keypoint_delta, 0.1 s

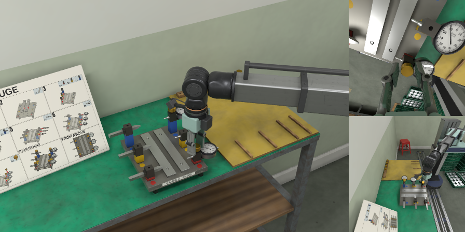R 44 820 933, 0 100 0, 61 0 79, 33. Base. Camera 926, -2 60 80, 100 3 0

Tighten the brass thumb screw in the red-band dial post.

R500500500523500525478500475 B500500500
